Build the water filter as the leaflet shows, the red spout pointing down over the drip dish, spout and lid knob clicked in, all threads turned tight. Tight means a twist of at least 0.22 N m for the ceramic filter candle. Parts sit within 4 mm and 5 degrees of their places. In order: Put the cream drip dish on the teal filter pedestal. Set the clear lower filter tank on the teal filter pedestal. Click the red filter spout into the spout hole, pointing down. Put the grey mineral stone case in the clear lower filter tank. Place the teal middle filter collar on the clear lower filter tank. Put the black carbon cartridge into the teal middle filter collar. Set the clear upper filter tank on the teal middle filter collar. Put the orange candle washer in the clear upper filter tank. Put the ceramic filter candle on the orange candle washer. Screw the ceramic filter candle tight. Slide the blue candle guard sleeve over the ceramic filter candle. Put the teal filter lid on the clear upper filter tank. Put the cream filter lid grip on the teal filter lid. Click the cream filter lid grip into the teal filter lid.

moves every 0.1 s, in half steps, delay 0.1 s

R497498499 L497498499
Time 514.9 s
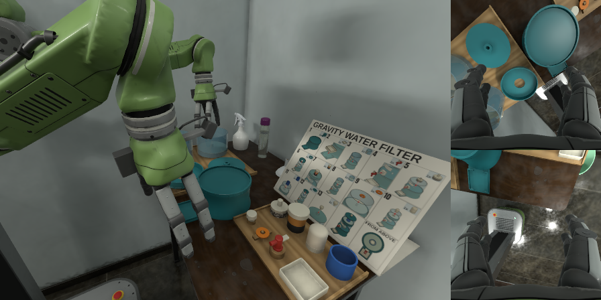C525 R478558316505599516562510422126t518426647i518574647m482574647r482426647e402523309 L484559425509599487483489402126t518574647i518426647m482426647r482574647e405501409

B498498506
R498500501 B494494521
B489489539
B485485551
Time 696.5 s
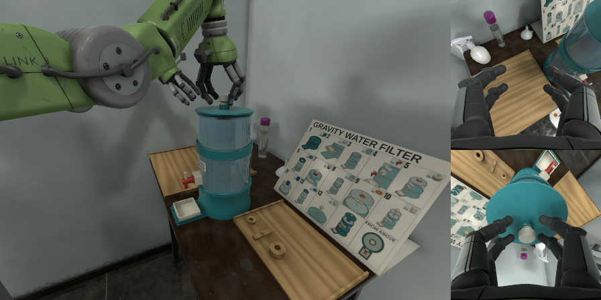C525 R496527391511598518408503540042t518471647i518529646m482529647r482471646e456505322 L466537451567574496494500400066t519541647i518459647m482459646r482541647e390525393

R500504500
hold
hold
R498500496t500503500i500498500m500497500r500503500
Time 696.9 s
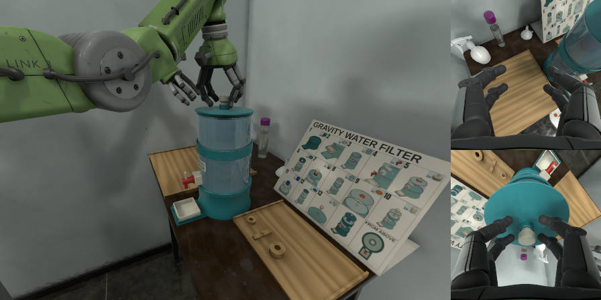C525 R496528391511598518409503540042t518471647i518529646m482529647r482471646e456506322 L466537451567574496494500400066t519541647i518459647m482459646r482541647e390525393

Rt500505500i500496500m500495500r500505500
R498500496t500505500i500496500m500495500
Rt500505500i500496500m500495500r500505500
Rt500504500i500496500m500495500r500505500
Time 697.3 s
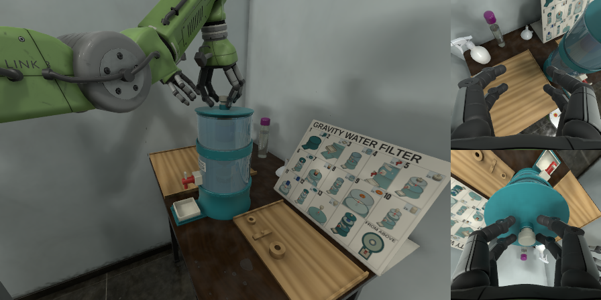C525 R496528391511598518409503540033t518476647i518525646m482525647r482475646e456506322 L466537451567574496494500400066t519541647i518459647m482459646r482541647e390525393

Ri500496500m500499500
Rt500503499m500495498r500503499
Rt500509497i500488497m500485495r500513496
Rt500515494i500480492m500476491r500521491
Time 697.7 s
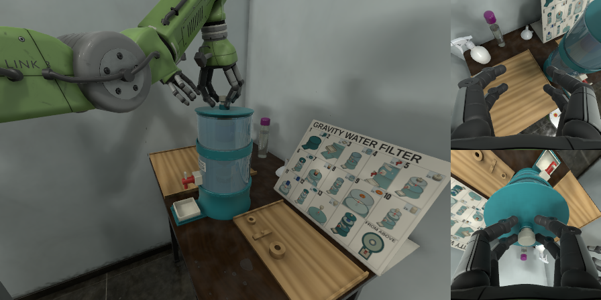C525 R496528391511598518408503540024t518481646i518521646m482523647r482479646e456506322 L466537451567574496494500400066t519541647i518459647m482459646r482541647e390525393

Rt500497501i500501501m500498500r500501500
Rm500498500r500500501
hold
hold
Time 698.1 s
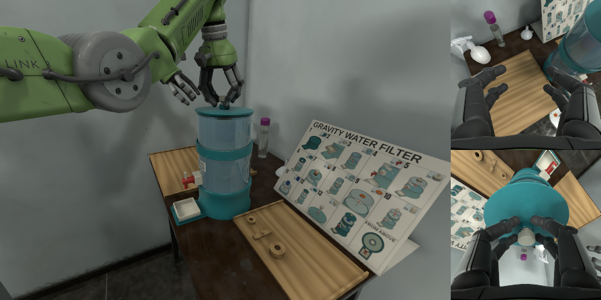C525 R496528391511598518408503540020t518482646i518517646m482523647r482478647e456506322 L466537451567574496494500400066t519541647i518459647m482459646r482541647e390525393

Rm500496500r500502500
hold
Rm500495499
R501498497m500494499r500503499
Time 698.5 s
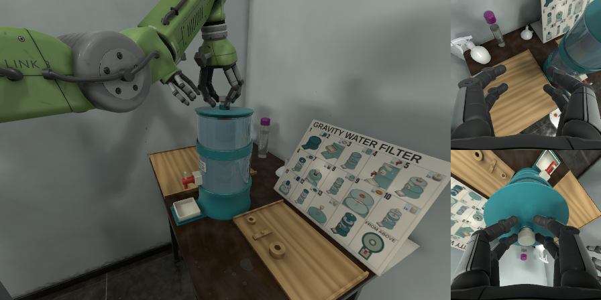C525 R496528391511598518408503540024t518480646i518520647m482523648r482478647e456506322 L466537451567574496494500400066t519541647i518459647m482459646r482541647e390525393

R501496497504500500500
R500494496506500500500m500494498
R500494496506500500500m500494498r500504499
R498494496506500500500m500493498
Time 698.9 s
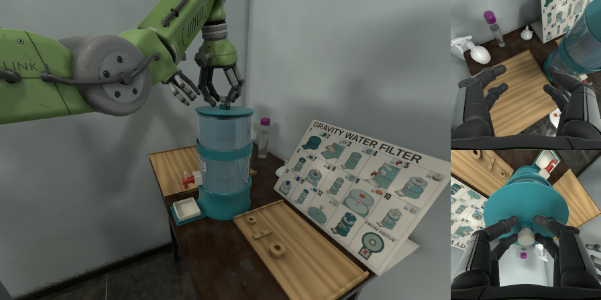C525 R496527391511597521408502540024t518480646i518520647m482522647r482478647e456507321 L466537451567574496494500400066t519541647i518459647m482459646r482541647e390525393

R498496496
Rr500505498
Rm500494498
Rr500506498
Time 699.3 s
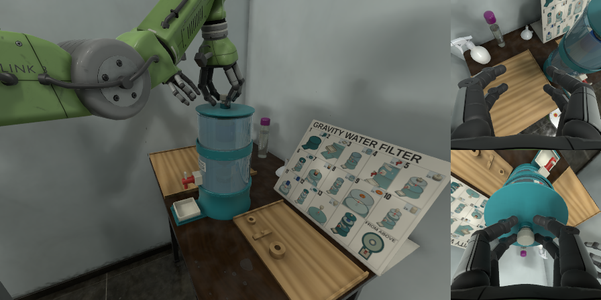C525 R497527391511597523408501540024t518480646i518520647m482521647r482478647e456508321 L466537451567574496494500400066t519541647i518459647m482459646r482541647e390525393

Rm500493497
Rr500507498
hold
Rr500508498
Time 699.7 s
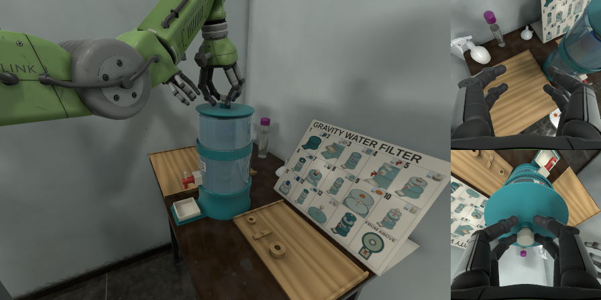C525 R497527391511597523408501540024t518480646i518520647m482521646r482478647e456508321 L466537451567574496494500400066t519541647i518459647m482459646r482541647e390525393

R498496496
Rm500493498r500509498
hold
hold
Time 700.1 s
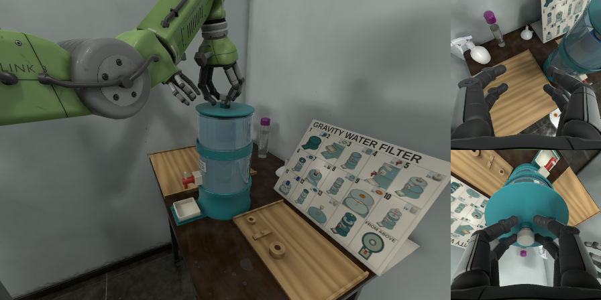C525 R496527391511597523408501540024t518480646i518520647m482521646r482478647e456508321 L466537451567574496494500400066t519541647i518459647m482459646r482541647e390525393

Rr500509497
R497498499
R498496501m500492498r500510497
R499496503498500501500
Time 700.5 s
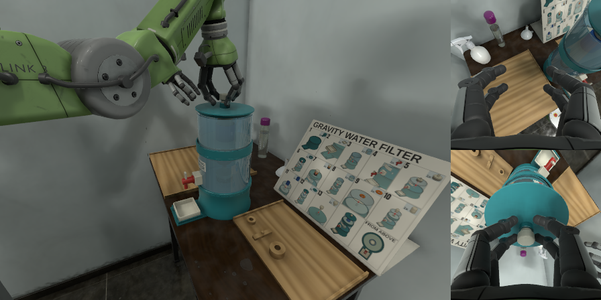C525 R496527391511597523408501540024t518480646i518520647m482521647r482479647e456508321 L466537451567574496494500400066t519541647i518459647m482459646r482541647e390525393

R500498504
Rm500491498
R500502500r500510497
R502504499
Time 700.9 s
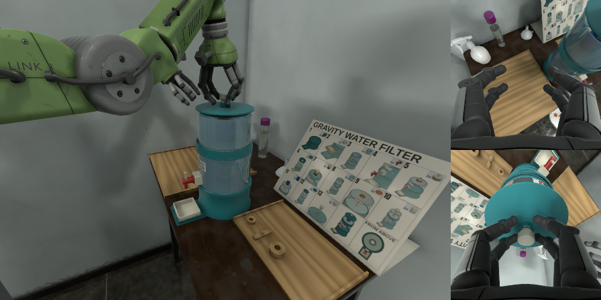C525 R496527392511597522408501540024t518480646i518520647m482522647r482479647e457507322 L466537451567574496494500400066t519541647i518459647m482459646r482541647e390525393

R499504498503500497500m500490497
R498504494504500494500
R496506495r500510497
R496506495501500497500m500489497
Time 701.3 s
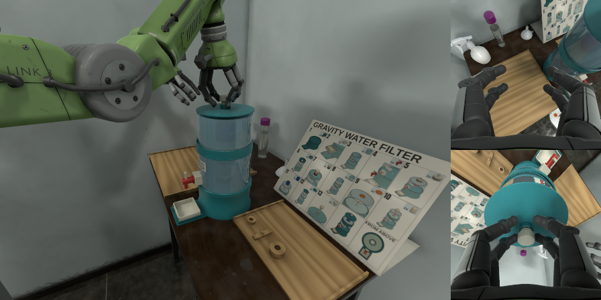C525 R497528392513596523408503540024t518480646i518520647m482522647r482479647e456509321 L466537451567574496494500400066t519541647i518459647m482459646r482541647e390525393

R498504496
R498504496m500489496
Rr500511496
hold
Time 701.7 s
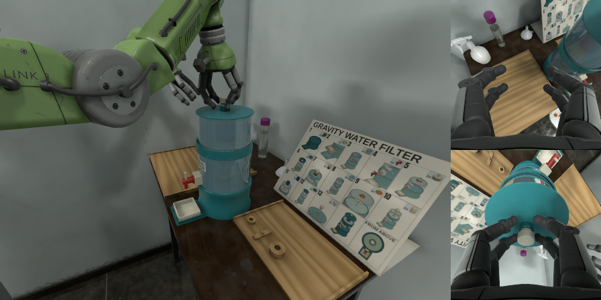C525 R496529392514596524408504540024t518480646i518520647m482521647r482479647e456511321 L466537451567574496494500400066t518541647i518459647m482459646r482541647e390525393

R499498498
Rm500489496
hold
Rt500503500i500497500m500495498r500505498
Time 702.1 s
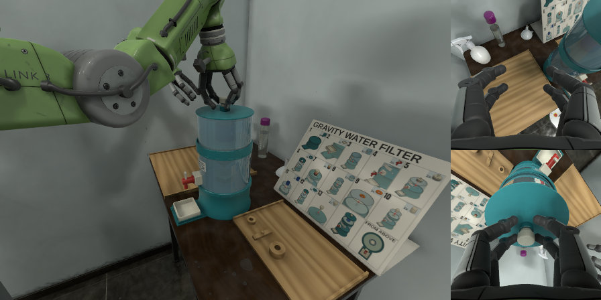C525 R496529392514596524408503540024t518480646i518520647m482521646r482479647e456511321 L466537451567574496494500400066t519541647i518459647m482459646r482541647e390525393

R499498498t500505500i500495500m500499500r500502500
Rt500496500i500504500m500502500r500498500
Rt500488500i500512500m500508500r500492500
Rt500483500i500518500m500515500r500485499
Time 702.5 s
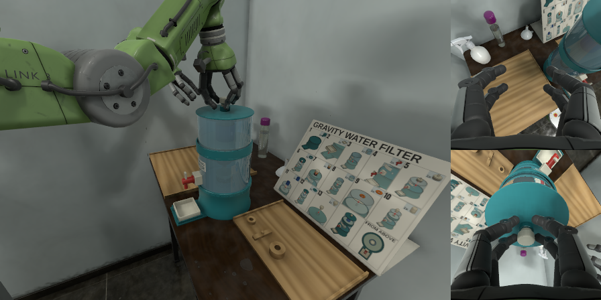C525 R496529392514596524408503540024t518480647i518519647m482523647r482477647e456511321 L466537451567574496494500400066t519541647i518459647m482459646r482541647e390525393

Rt500487500i500514500
Rm500507500r500493500
hold
hold
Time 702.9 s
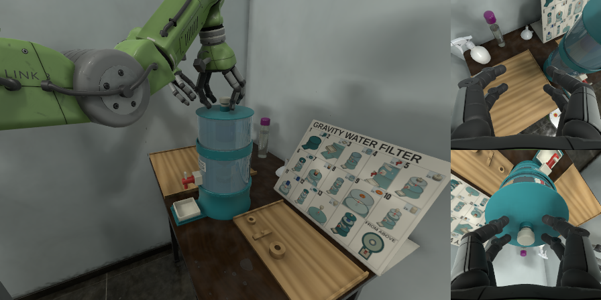C525 R496529392514596524408503540055t518465647i518535647m482536647r482464646e456511321 L466537451567574496494500400066t519541647i518459647m482459646r482541647e390525393

hold
R498484494
R496468491502500499500
R491460478509500496500
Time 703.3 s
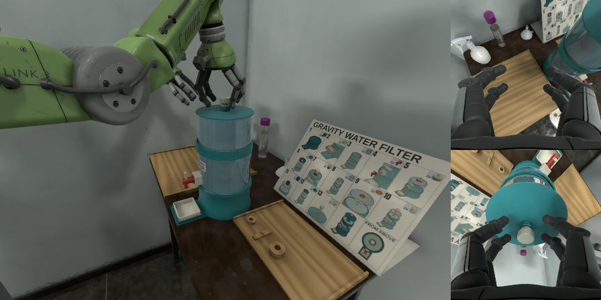C525 R496527392514596524408503540055t518464647i518536647m482536647r482464647e456510321 L466537451567574496494500400066t519541647i518459647m482459646r482541647e390525393

R484462466517500495500
R481468454527500491500
R477476445532500489500
R473484435534498488500
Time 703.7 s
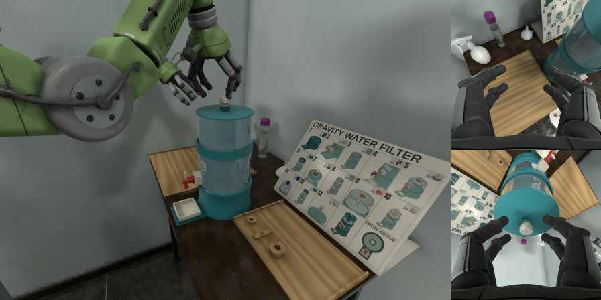C525 R493520385519590539409502541056t518464647i518536647m482536647r482464647e452513314 L466537451567574495494500400066t518541647i518459647m482459646r482541647e390525393

R471492430534498488500
R468498429532500489500e444562413 Le501498502
R469502435528500489500
R478502453518500492500
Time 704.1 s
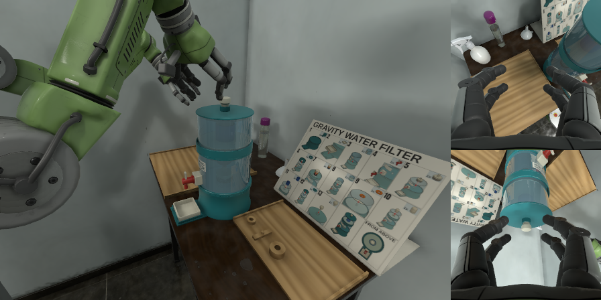C525 R487518371526576560408500540056t518464647i518536647m482536647r482464647e442528296 L466537451567574496494500400066t519541647i518459647m482459646r482541647e390525393

R487500473509500496500
hold
R499502498
hold
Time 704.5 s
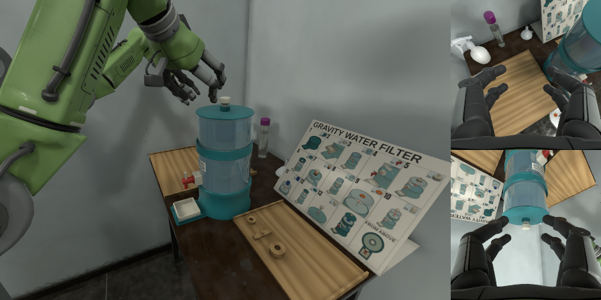C525 R485518366528571565408500540056t518464647i518536647m482536647r482464647e436533287 L466537451567574496494500400066t519541647i518459647m482459646r482541647e391525394

hold
hold
hold
hold
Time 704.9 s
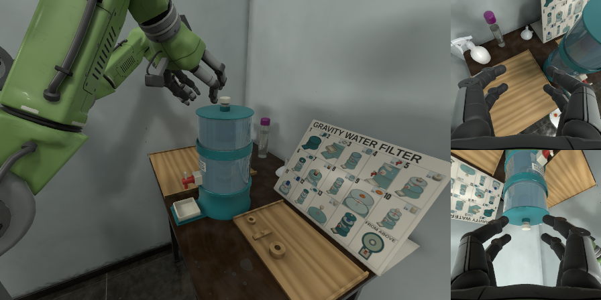C525 R485518366528571565408500540056t518464647i518536647m482536647r482464647e436533287 L466537451567574496494500400066t519541647i518459647m482459646r482541647e391525393

hold
hold
hold
hold
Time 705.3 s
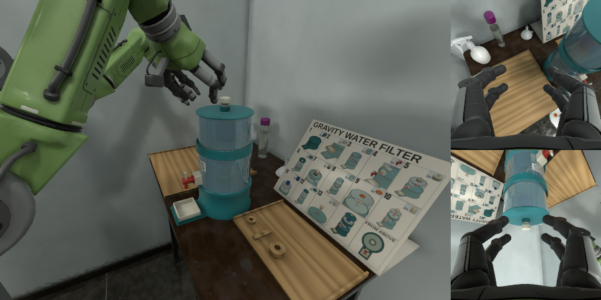C525 R485518366528571565408500540056t518464647i518536647m482536647r482464647e436532287 L466537451567574496494500400066t519541647i518459647m482459646r482541647e391525393

hold
hold
hold
hold
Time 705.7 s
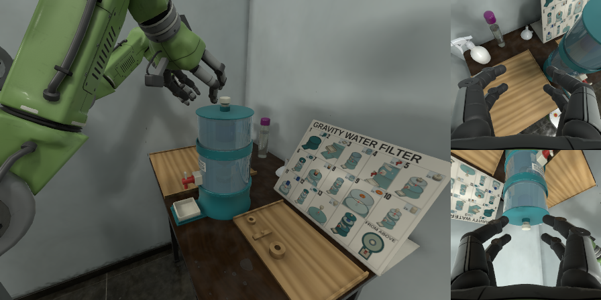C525 R485518366528571565408500540056t518464647i518536647m482536647r482464647e436532287 L466537451567574496494500400066t519541647i518459647m482459646r482541647e391525393

hold
hold
hold
hold
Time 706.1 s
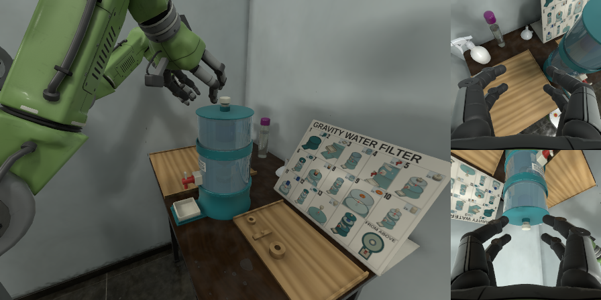C525 R485518366528571565408500540056t518464647i518536647m482536647r482464647e436532287 L466537451567574496494500400066t519541647i518459647m482459646r482541647e391525393

done
